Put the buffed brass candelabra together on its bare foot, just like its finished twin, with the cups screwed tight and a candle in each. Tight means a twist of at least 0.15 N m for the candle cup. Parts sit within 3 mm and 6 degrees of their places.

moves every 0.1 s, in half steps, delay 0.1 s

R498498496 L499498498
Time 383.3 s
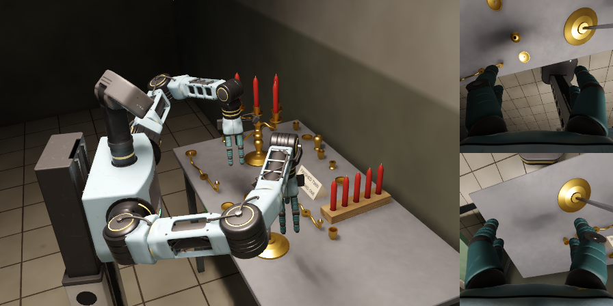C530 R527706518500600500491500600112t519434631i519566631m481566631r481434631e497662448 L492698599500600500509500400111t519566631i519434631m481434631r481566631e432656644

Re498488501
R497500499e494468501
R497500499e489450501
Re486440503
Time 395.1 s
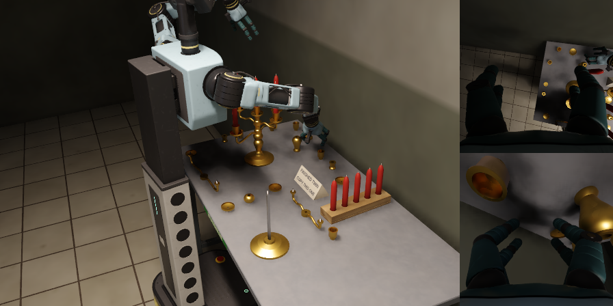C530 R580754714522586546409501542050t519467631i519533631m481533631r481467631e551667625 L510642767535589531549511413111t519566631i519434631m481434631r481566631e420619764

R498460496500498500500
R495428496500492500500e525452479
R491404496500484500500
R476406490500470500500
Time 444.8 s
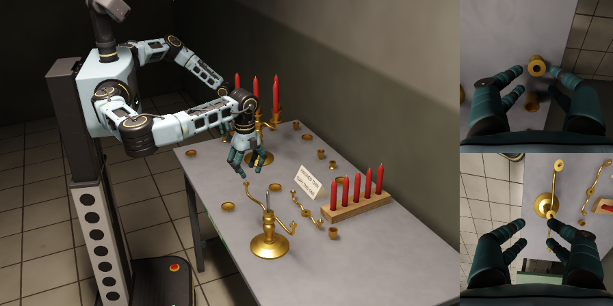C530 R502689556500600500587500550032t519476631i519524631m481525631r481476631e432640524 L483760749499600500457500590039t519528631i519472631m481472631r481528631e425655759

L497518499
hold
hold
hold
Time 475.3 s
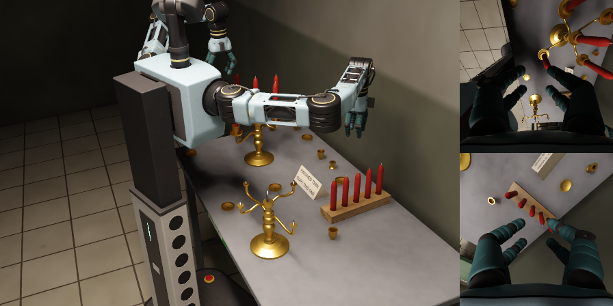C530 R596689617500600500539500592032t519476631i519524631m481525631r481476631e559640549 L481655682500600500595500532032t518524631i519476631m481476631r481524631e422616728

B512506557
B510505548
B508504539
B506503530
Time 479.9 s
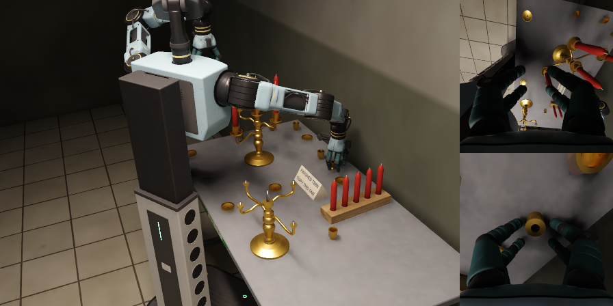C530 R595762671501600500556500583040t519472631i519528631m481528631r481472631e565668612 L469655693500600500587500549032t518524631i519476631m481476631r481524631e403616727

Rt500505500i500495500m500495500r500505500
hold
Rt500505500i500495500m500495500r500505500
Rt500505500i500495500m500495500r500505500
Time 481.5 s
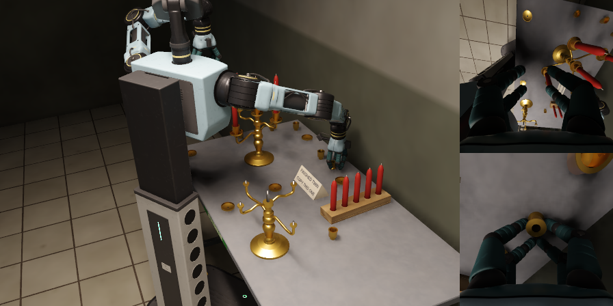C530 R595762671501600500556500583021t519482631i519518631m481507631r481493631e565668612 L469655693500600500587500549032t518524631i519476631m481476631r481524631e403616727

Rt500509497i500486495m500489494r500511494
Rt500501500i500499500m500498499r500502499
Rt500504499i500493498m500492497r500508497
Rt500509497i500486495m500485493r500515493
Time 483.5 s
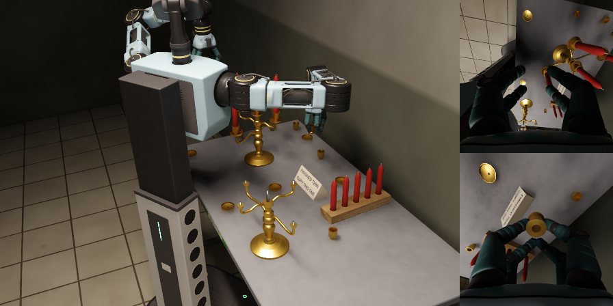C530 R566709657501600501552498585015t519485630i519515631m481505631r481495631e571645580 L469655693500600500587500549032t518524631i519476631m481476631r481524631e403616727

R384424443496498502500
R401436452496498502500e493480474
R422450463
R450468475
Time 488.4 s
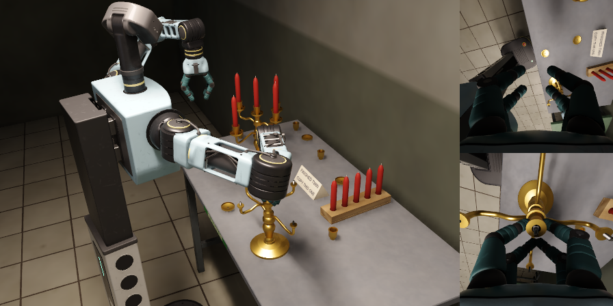C530 R520716553501600500580499560015t519485630i519515631m481505631r481495631e514647478 L465655625500600500599500512032t518524631i519476631m481476631r481524631e416615682

Rt500508497i500486494m500485492r500515492
Rt500503499i500495498m500495498r500505498
Rt500499500i500501500m500501500r500499500
Rt500497500i500503500m500503500r500497500
Rt500495500i500505500m500505500r500495500
Rt500484500i500515500m500521500r500480500
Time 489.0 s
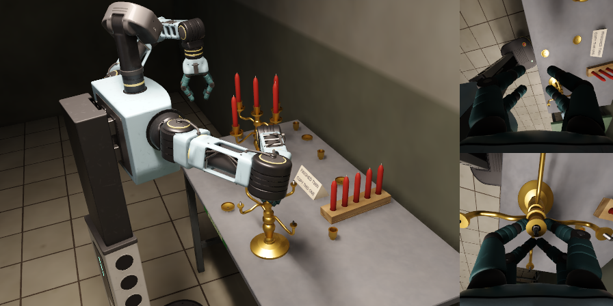C530 R520716553501600500580499560020t519482630i519518631m481508631r481492631e514647478 L465655625500600500599500512032t518524631i519476631m481476631r481524631e416615682

Rt500489500i500512500
Rt500495500i500506500
Rr500493499
Ri500499500
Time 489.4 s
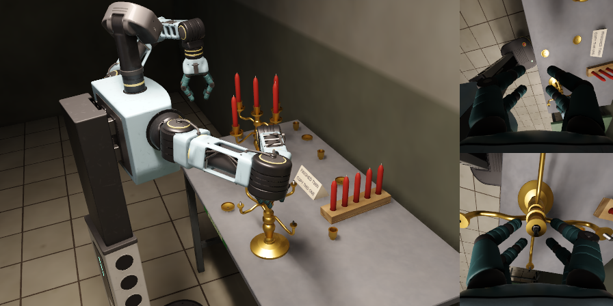C530 R520716553501600500580499560042t519471631i519529631m481527632r481474631e514647478 L465655625500600500599500512032t518524631i519476631m481476631r481524631e416615682

hold
hold
R497480499t500495500i500504500m500505499r500495500 L496498502
R498462501 L497496506500498500500
R494436506i500504500m500504500 L495496512500496500500
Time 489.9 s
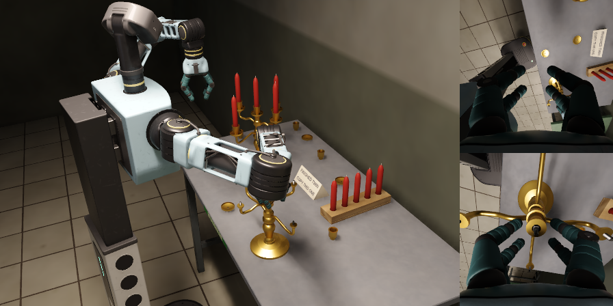C530 R520715553501600500580499560045t519469631i519530631m481530631r481470631e513646477 L465655625500600500599500512032t518524631i519476631m481476631r481524631e416616682

R486420517 L493498520500492500500
R472418540500498500500e526476536 L492502527500490500500
R455428568500496500500e546478566 L489504534500488500500
R440446595500494500500e557478603 L488508541500486500500
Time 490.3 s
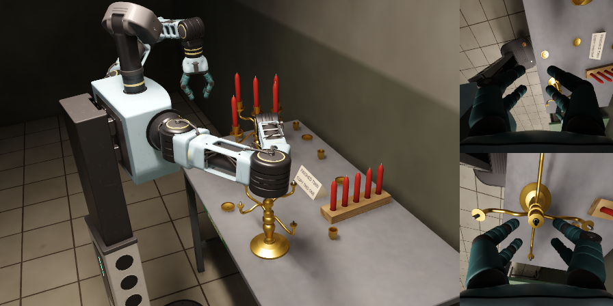C530 R518704556501600501580498560050t519467631i519533631m481533631r481468631e516643481 L464655628500600500599500516032t518524631i519476631m481476631r481524631e413617683

R429466612500494500500 L489510547500486500500
R422484620500494500500 L489514551500484500500
R420498624501494502500 L492518552500482500500
R419516622501494502500 L495522553500482500500
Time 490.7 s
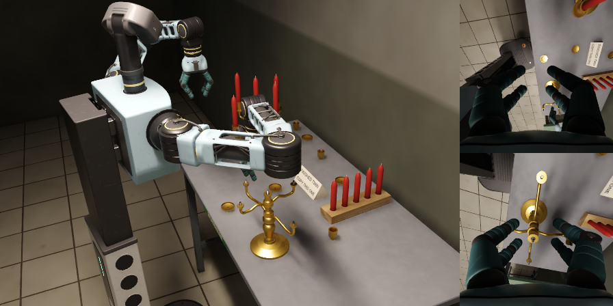C530 R508699573502600500578499563050t519467631i519533631m481533631r481468631e525642501 L463656635500600500597500523032t518524631i519476631m481476631r481524631e408620685

R420530620501494502500e520510656 L498526551502482499500
R422548616501494502500 L502528549502482499500
R426564611501494502500 L507530546502482499500
R431580602503494501500 L511532544500480500500
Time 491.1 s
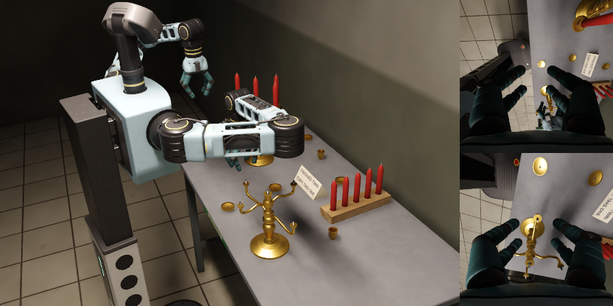C530 R496703591501600499576500565050t519467631i519533631m481533631r481468631e527644525 L463660643500600500595500533032t518524631i519476631m481476631r481524631e403624687

R437596594503494501500 L513534541500482500500
R446610580503494501500 L517536539500482500500e489512504
R454622566503494501500 L518536536502482499500
R464632552504492500500 L517532532502484499500
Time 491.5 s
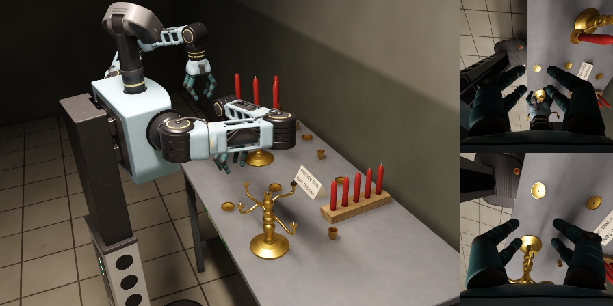C530 R487718606500600498574501567050t519467631i519533631m481533631r481467631e523652542 L465666650500600499591501542032t518524631i519476631m481476631r481524631e401627688

R473640538504492500500 L514528529502484499500
R482642526e465568535 L513524523502486499500
R488638516503494501500 L510520518
R493616508 L507514512502492499500
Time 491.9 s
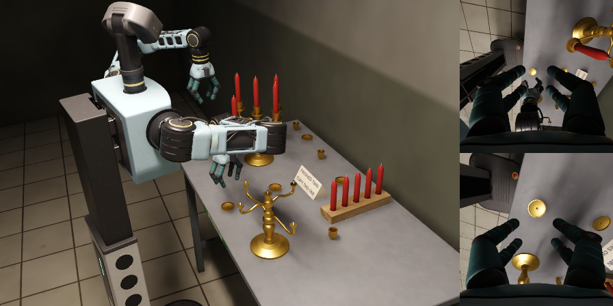C530 R482739612500600499572501570050t519467631i519533631m481533631r481467631e517663549 L468671655500600500587500549032t518524631i519476631m481476631r481524631e400628688

R496590502502496499500 L505510509
R499556498 L503506505500496500500
hold
R500512496
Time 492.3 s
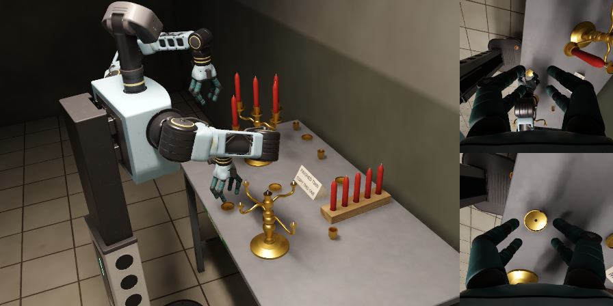C530 R482752613500600499570501571050t519467631i519533631m481533631r481467631e514669550 L469672657500600500586500552032t518524631i519476631m481476631r481524631e400629688

hold
hold
hold
hold
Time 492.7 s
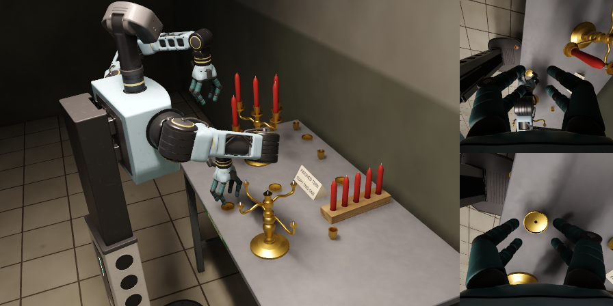C530 R482753613500600500570500571050t519467631i519533631m481533631r481467631e514669550 L469672657500600500586500552032t518524631i519476631m481476631r481524631e400629688

hold
hold
R501500497 L501498493
R503500496 L502498492
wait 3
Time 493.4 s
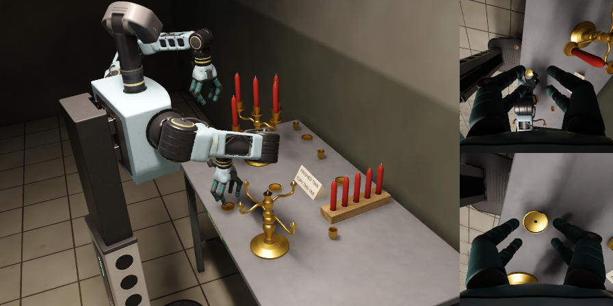C530 R482753613500600500570500571050t519467631i519533631m481533631r481467631e514669550 L469672656500600500586500552032t518524631i519476631m481476631r481524631e401629688

L498500496
hold
R499500498
R499510498
R496522497
R496538497503498501500
R496550497
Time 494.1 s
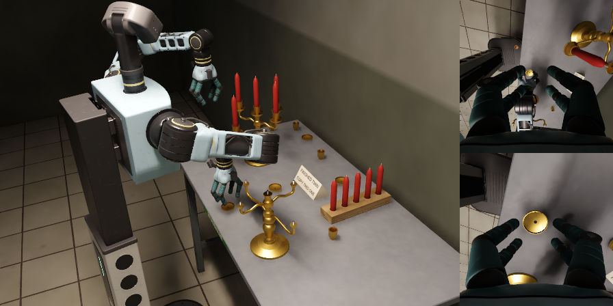C530 R482755613500600499570500571050t519467631i519533631m481533631r481467631e513670550 L469673656500600500586500552032t518524631i519476631m481476631r481524631e401629688

R496552497
R496544497
R499530498
hold
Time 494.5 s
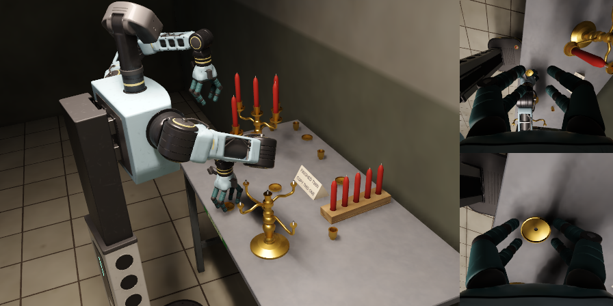C530 R482763613500600500570500572050t519467631i519533631m481533631r481467631e511674550 L469673656500600500586500552032t518524631i519476631m481476631r481524631e401629688

hold
hold
hold
Rt500505500i500495500m500495500r500505500
hold
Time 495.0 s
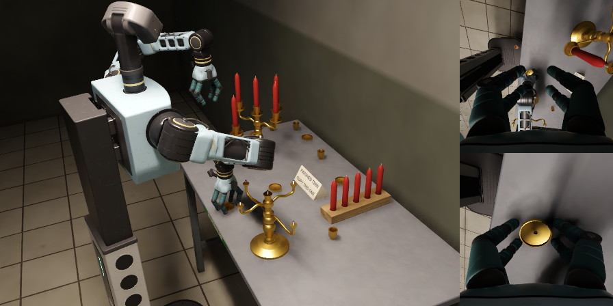C530 R482764613500600501570500572050t519467631i519533631m481533631r481468631e511674550 L469673656500600500586500552032t518524631i519476631m481476631r481524631e401629688

Rt500505500i500495500m500495500r500505500
Rt500504500i500495500m500495500r500505500
Rt500504500i500495500m500495500r500505500
Rt500504500i500495500m500495500r500505500
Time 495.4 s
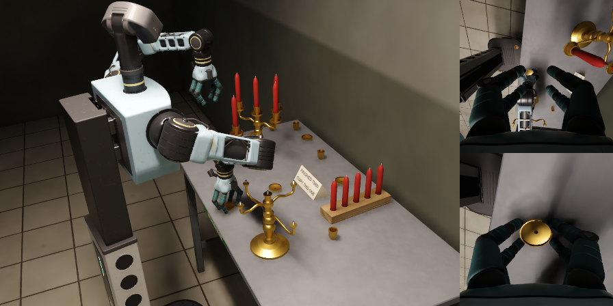C530 R482764613500600501570499572038t519473631i519527631m481530631r481473631e511674550 L469673656500600500586500552032t518524631i519476631m481476631r481524631e401629688

Rt500504500i500501500m500494500r500499500
Rt500499500m500494500r500499500
Rt500501500i500496499m500497499r500503499
R498502496t500506498i500487497m500489497r500512497
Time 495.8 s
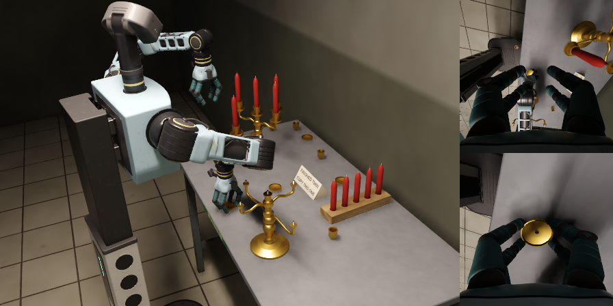C530 R482764613500600501570499572037t519474631i519528631m481527632r481473631e511674550 L469673656500600500586500552032t518524631i519476631m481476631r481524631e401629688

Rt500512497i500481495m500482495r500519495
Rt500513496i500479494m500480494r500520494
R498494496
R499478498e508484502
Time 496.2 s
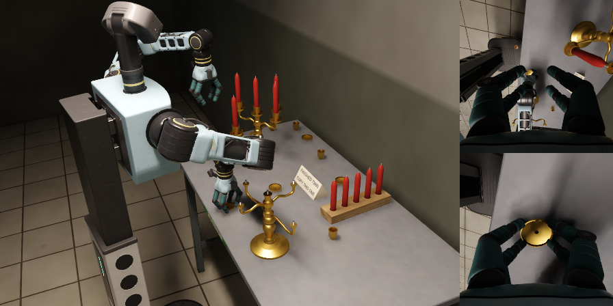C530 R482764613500600501570500572032t519477630i519525631m481525631r481476631e511674550 L469673656500600500586500552032t518524631i519476631m481476631r481524631e401629688

R501450497
R502414495500502500500
R504382491500504500500
R506362485500506500500e540432478
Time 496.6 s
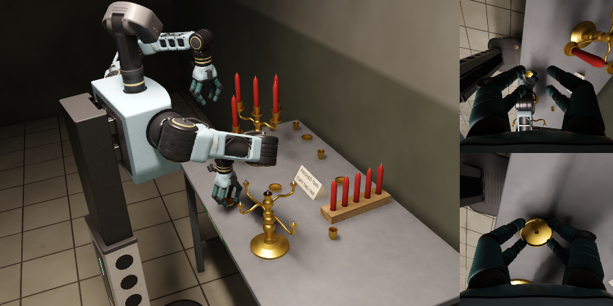C530 R482754613500600501570499571032t519477630i519525631m481525631r481476631e514669549 L469673656500600500586500552032t518524631i519476631m481476631r481524631e401629688

R511352478498506501500e542424472
R517350468498506501500
R524352457497506499500
R533358443497506499500
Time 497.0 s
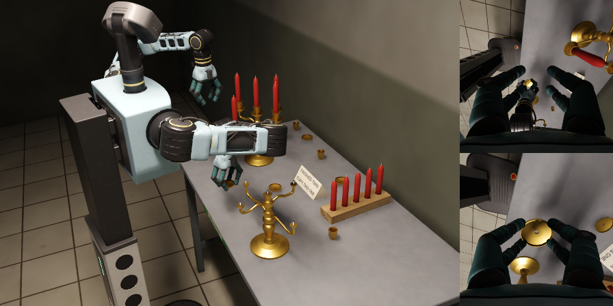C530 R484731609500600501573499569032t519477630i519525631m481525631r481476631e521658543 L469673656500600500586500552032t518524631i519476631m481476631r481524631e401629688

R541366429497508499500
R549378416
R557390405498508501500e525440388
R563400395e517442374
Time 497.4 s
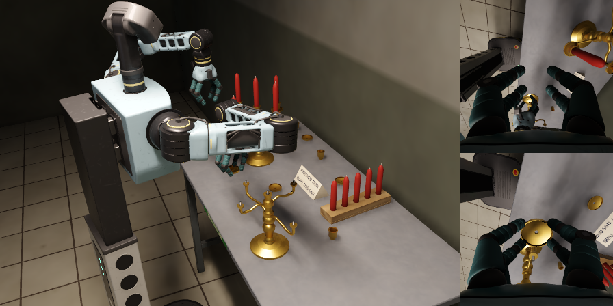C530 R491712598500600501575499566032t519477630i519525631m481525631r481476631e526648529 L469673656500600500586500552032t518524631i519476631m481476631r481524631e401629688

R566406388498508501500
R569412385
R570418382497506499500
R570426379497506499500
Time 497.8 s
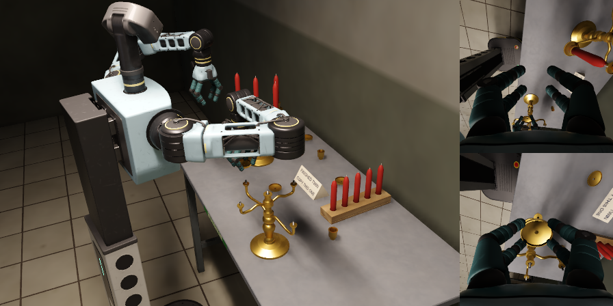C530 R502698581500600502577499564032t519477630i519525631m481525631r481476631e526641508 L469673656500600500586500552032t518524631i519476631m481476631r481524631e401629688

R572438378497508499500
R570454382
R564474392498506501500
R549500418497504499500
